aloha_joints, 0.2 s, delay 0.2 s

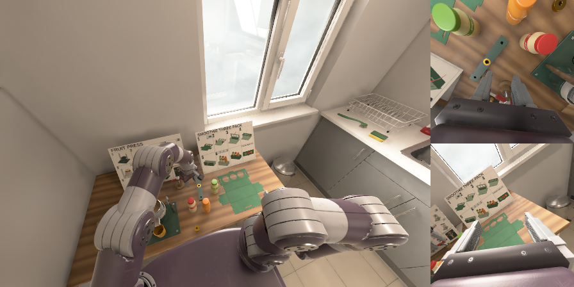R joints 110 3 84 101 -92 -73 -169, 210 -405 216, 92 -25 -29, -33 -90 -29, 94. L joints -29 55 9 81 0 36 53, 472 -43 128, -1 0 -100, -41 91 1, 42. Torso joints 817. Base. Camera 18 -30 876, 67 -24 -71, -34 -94 0
[-0.510, 0.955, 0.152, 1.414, 0.001, 0.626, 0.927, 0.45, 1.913, 0.049, 1.459, 1.756, -1.614, -1.267, -2.958, 1.00, 0.817, 0.000, 0.000, 0.000]

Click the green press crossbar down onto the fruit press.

[-0.569, 1.259, 0.095, 1.102, 0.013, 0.679, 0.504, 0.45, 1.914, 0.050, 1.460, 1.755, -1.616, -1.268, -2.959, 1.00, 0.818, 0.000, 0.000, 0.000]
